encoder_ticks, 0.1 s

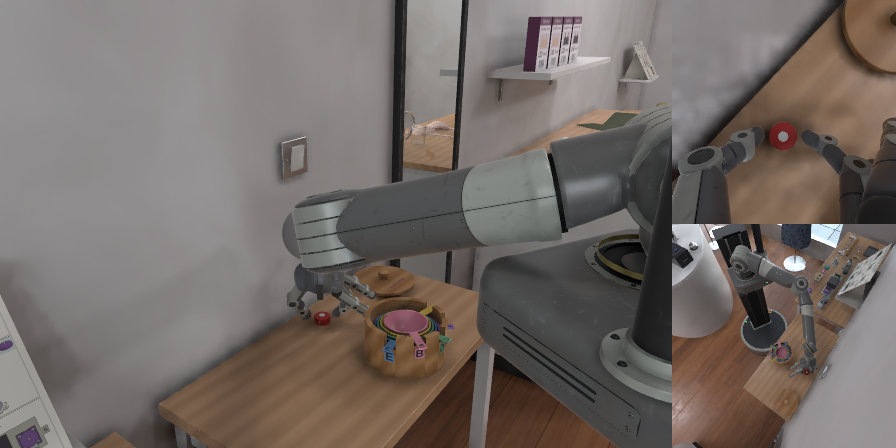R joints -50 105 -75 70 -67 -57 -76, 773 108 31, 33 -17 -93, -36 -93 4, 49, tips 0 -39 176, 30 124 158, 0 34 177, -30 121 160. Torso joints 950. Base. Camera -271 518 678, 86 -37 -35, -40 -92 -2
1473,3248,1194,2840,1290,1396,1185,49,0,-39,176,30,124,158,0,34,177,-30,121,160,950,0,0,2048

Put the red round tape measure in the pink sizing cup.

1474,3249,1195,2839,1291,1398,1184,42,0,-36,175,30,124,158,0,31,177,-30,124,158,950,0,0,2048
